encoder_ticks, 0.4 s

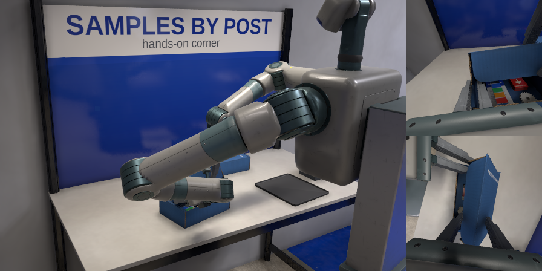R joints 91 10 -114 99 74 -66 5, 590 25 957, 20 0 -98, 98 -1 20, 65. L joints 56 39 -111 122 -18 -88 109, 578 173 902, 88 1 -47, 2 -100 1, 16. Torso joints 839. Base. Camera -474 1025 1589, 70 -65 -30, -67 -74 3
3084,2162,750,3176,2891,1292,2106,65,2690,2489,783,3436,1838,1050,3291,16,839,0,0,2048

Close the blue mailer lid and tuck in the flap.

3085,2163,750,3177,2889,1291,2109,65,2661,2558,741,3528,1765,1007,3297,16,836,0,0,2048
